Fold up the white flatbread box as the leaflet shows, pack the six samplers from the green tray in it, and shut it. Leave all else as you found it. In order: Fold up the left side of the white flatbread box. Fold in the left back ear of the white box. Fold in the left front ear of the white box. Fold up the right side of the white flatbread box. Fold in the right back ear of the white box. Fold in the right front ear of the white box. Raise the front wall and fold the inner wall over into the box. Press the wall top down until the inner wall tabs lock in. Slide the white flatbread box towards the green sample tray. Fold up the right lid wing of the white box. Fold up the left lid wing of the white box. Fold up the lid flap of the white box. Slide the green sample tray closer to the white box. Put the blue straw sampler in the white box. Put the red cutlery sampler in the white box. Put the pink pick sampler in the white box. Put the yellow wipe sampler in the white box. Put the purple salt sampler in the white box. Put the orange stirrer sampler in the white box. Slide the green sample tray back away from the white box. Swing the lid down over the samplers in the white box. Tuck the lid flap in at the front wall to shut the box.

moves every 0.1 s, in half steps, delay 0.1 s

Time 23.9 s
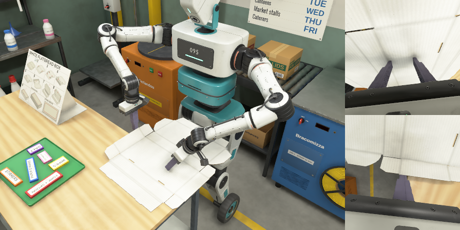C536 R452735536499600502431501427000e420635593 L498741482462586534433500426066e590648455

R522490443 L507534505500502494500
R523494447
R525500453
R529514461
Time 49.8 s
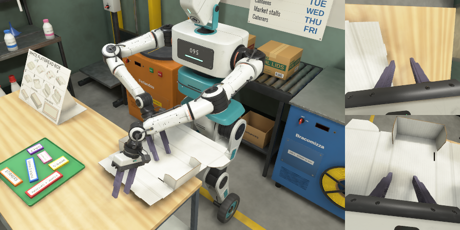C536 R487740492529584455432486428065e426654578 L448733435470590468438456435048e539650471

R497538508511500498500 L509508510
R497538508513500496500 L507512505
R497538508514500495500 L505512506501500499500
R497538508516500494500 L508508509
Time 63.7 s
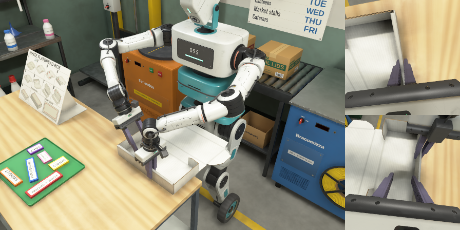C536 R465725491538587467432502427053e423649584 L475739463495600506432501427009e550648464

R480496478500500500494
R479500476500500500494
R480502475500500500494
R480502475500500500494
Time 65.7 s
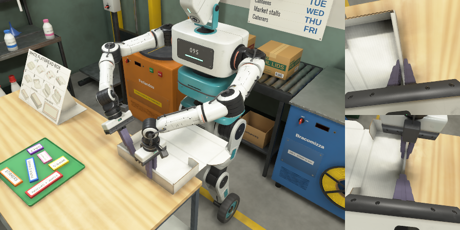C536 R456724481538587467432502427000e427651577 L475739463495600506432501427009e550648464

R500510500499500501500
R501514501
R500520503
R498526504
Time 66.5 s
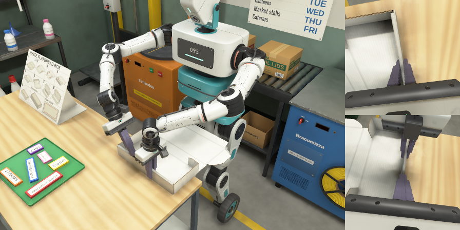C536 R456726481538586465432500427000e426653578 L475739463495600505432500427009e550648464

R498540507 L500502500500502500490
R498544507
R498546507
R498544507
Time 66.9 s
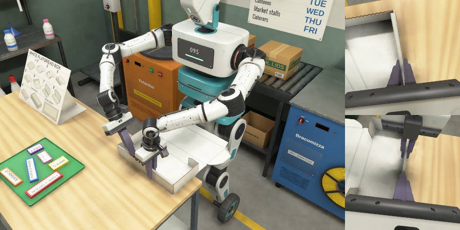C536 R456726481538585464432500427000e426653578 L475739463494600505431499427009e550648464

R500520506
R505494506507500502540
R530482519504498502540
R558482529500500500540
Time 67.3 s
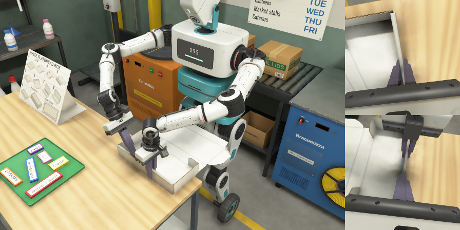C536 R459724483538587467432502427000e426651578 L475739463495600505431500427009e550648463

R574500538500500500540
R581518540500500500540
R582532531500500500537
R577544523e508506485
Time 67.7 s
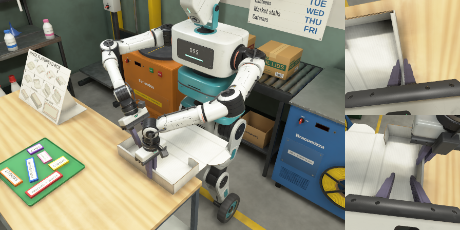C536 R476727491537587466432501427066e424650581 L475739463495600505431500427009e550648463

R562556509e514516474
R544560498e519528470 L500502500500500500526
R523548496e514524480
R507532496
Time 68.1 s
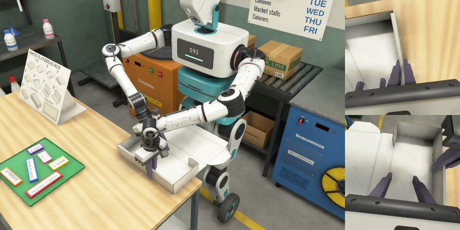C536 R487739491537587467432501427066e428654576 L475739463495600505431500427009e550648463

R500526500
R499524501 L499496501
R500524503 L500476500
R499524501 L501454499
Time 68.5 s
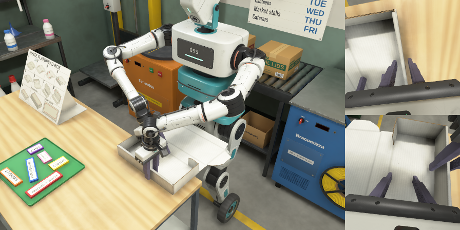C536 R487741491537586465432500427065e428656576 L476737464495600505431500427035e551647463

R493524495 L506430497
R485522486 L512418495500500497465
R469522471 L531434486e533454489
R455522462 L552460477500500497500
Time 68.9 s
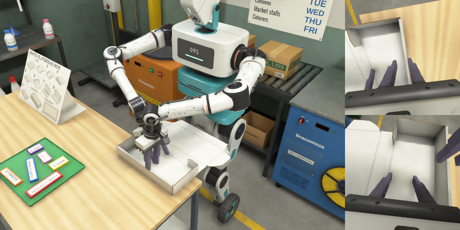C536 R484741488538586465432500427065e429657574 L479721462495600505431500427025e556638461

R450522456 L570482470499500496500
R447524456 L580496466497500497500
R447524456 L584502465497500497500
R447524456 L584502465499500496500
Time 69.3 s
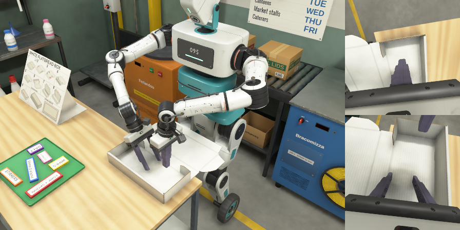C536 R475741477538586466433501426065e432660570 L496719456496600502431499427000e572636457

R447522456 L584500465499500496500e571494493
R446522454 L584502465499500496500e572492497
R447522456 L578508473499500496500e568496501
R450522456 L570514483499500496500
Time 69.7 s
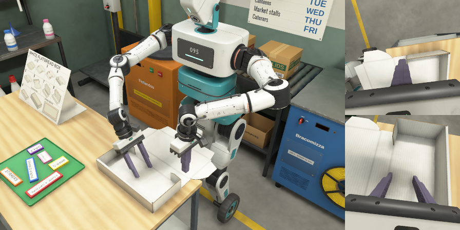C536 R465741467538586466433501426065e439663562 L515719449499600501431500427000e588635456

R457522464 L551520494
R465522473 L534524505
R467522476 L526526511
R475516484504502502470 L526528511
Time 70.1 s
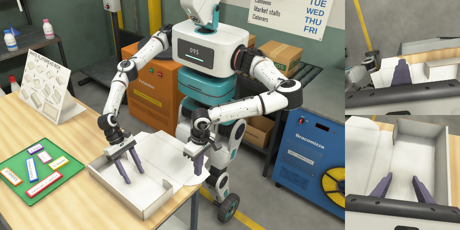C536 R458741460538586466433501426065e450664553 L524723450499600500431500427000e597637457

R491500502 L528532513
R502484514 L526532514
R513470523 L529530517
R528474540 L533532519
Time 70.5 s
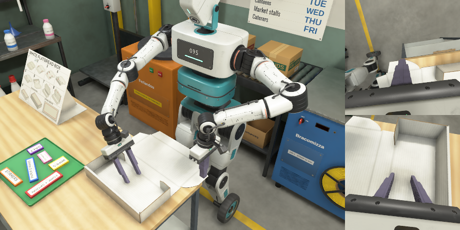C536 R458738462537587467432501427034e445662556 L530730453500600500431500427000e602640457

R538488555 L534536520
R546498563 L529530517
R555498577 L514516509
R562500587e454476560
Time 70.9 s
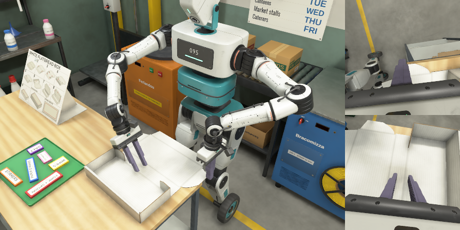C536 R468736476537587466432501427035e432658570 L536736457500600501432500427000e607642458

R562500587e463476555
R555504574e475482541 L500500500
R537512547e489498521
R519520524e497506508
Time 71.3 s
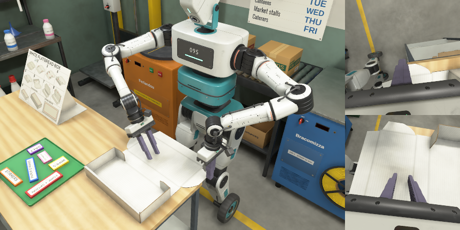C536 R479737491537587466432501427035e426654579 L536736457500600501431500427000e606642458

R508526509e501512501
R501528501e504514496
R500528500
R500528503
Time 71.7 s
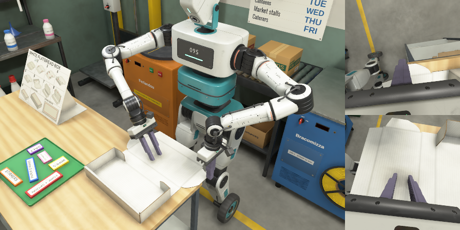C536 R480741492537586466432501427034e426656579 L536736457500600500431500427000e606641458

R500528503
hold
hold
hold
L500528497
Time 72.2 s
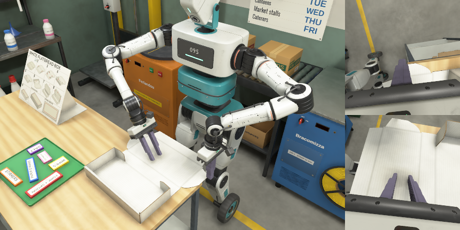C536 R479741492538586465432500427034e426656579 L536736457500600500431500427000e606642458

R500528506 L499554499
L496552504e478514493
R500528508 L493534507499500499500
L488510508
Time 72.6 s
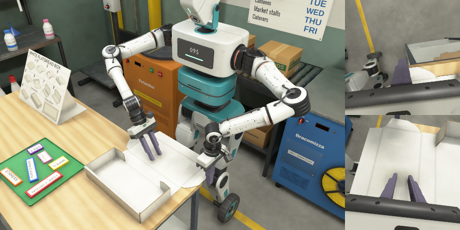C536 R479741492538586465432500427034e426656579 L536745458500600500431500427000e602644457

L488492511
L487474509
L484464512501500501500
L472462517
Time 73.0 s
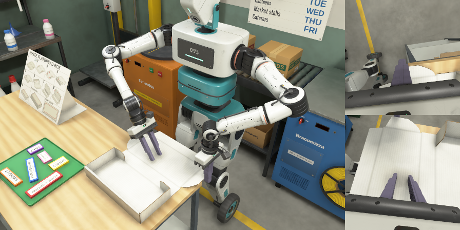C536 R479741492538586465432500427034e426656580 L534741459501600499432500427000e602643457

L462466521
L449472521
L442482519
L439494522
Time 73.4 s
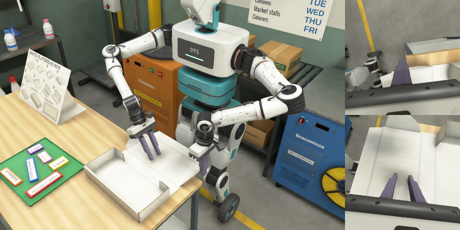C536 R479741492537586465432500427034e426656580 L527734463502600499432501427000e595641456

L446504521e448496496
L456514523
L463524525
L475532520
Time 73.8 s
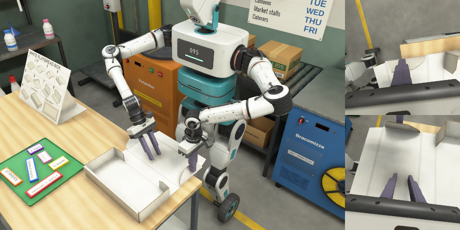C536 R479741492537586465432500427034e426656580 L517737468501600499432500427000e585641455

L485534513
L493528507
L496522504
L497514503
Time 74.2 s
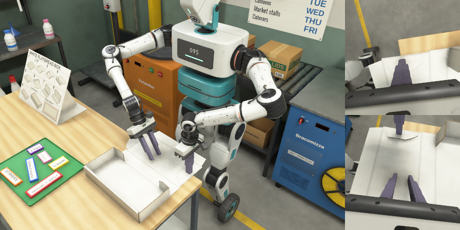C536 R479741492537586465432500427034e426656580 L516741469500600499432500427000e582644455

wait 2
L499510501
L506486495
L515456487
L523440477
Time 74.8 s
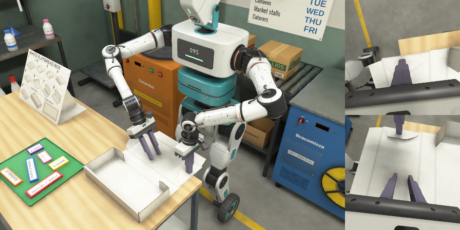C536 R479741492537586465432500427034e426656580 L516739469500600500432500427000e586642455

L518442478500500500535e532468503
L492454494
L461468516501500499500
L434488535504500502500
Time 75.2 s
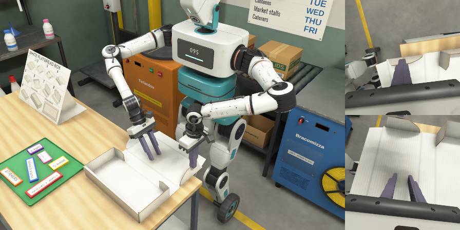C536 R479741492537586465432500427034e426656580 L517727467500600500432500427014e586637456

L423508542508500506500
L422526545519500518500
L425536545531500531500e503542497
L430542544537500539500
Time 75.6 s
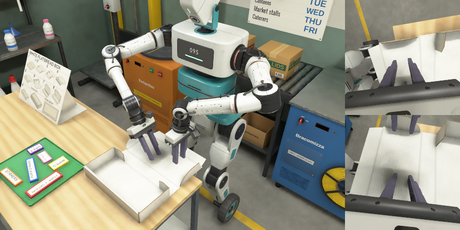C536 R479741492537586465432500427034e426656580 L501729477491599510431501427035e578643455

L436544539539498540500
L453542526531498531500
L471536513519498521500
L486530505508500512500
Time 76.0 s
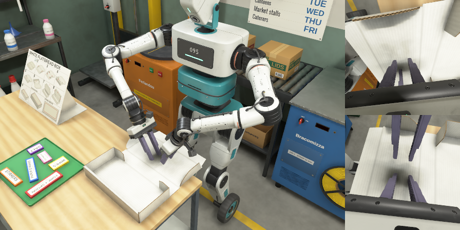C536 R479741492537586465432500427034e426656580 L489738485468589533432503427035e582655456

R505526506 L497528500
R502512509 L500530500
R498494515504498499465 L501534499
R486476529507498502500
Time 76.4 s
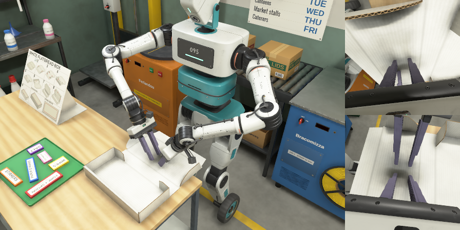C536 R479741493537587466432501427035e425656580 L488741485464586535431501427034e583657456

R467462538508500509500 L501536499
R454476560513500515500
R445494576519500518500
R439504584521500521500
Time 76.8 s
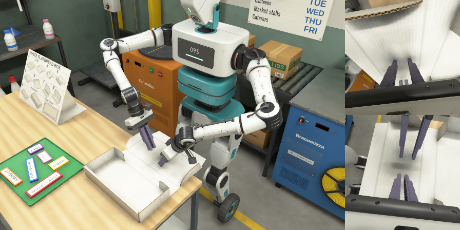C536 R472735505530592473432500427000e421647588 L488741485463586535431501427034e583658456

R437506589523500523500e490460533 Le491512502
R435506590524500524500e493460528
R435506590523500525500
R435506590521500524500
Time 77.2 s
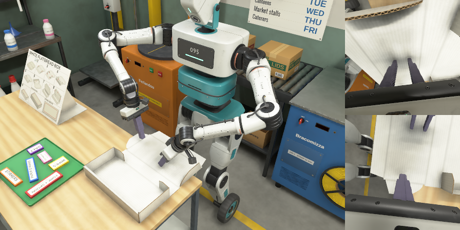C536 R459735524513598488432500427000e419640596 L488741485463586535431501427034e583658456

R440504583521500521500
R460504552515500514500
hold
hold
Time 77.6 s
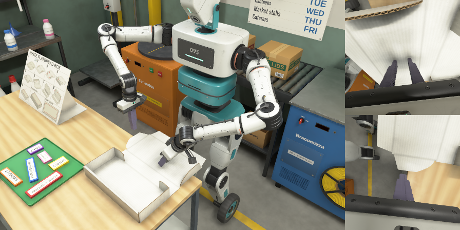C536 R449736539500600498431499427000e418638601 L488741485464586535431501427034e583658456

R497502497503500500500
hold
R496506496 L501536499
R496530496 L504534499
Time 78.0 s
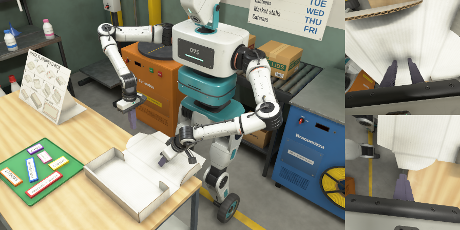C536 R449736539500600499431499427000e418638600 L488741485464586535431501427034e583658456

R499554496501500499500 L506534500e493502501
R503552492 L510534502e496504501
R505536488 L513534502
R509514486
